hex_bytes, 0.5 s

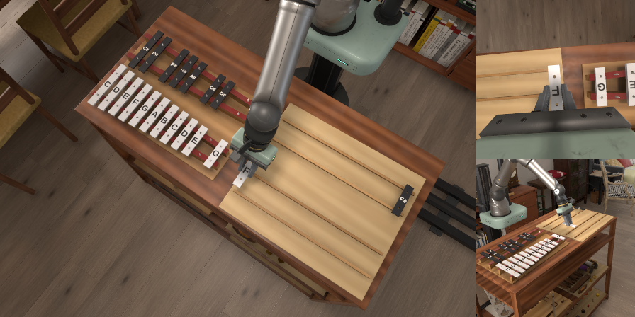R -1 987 317, -19 94 -29, -83 0 56, 22. Base. Camera 1942, -2 94 33, 100 2 0

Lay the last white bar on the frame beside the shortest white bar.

7BFDB481A7FA802819E21800800800
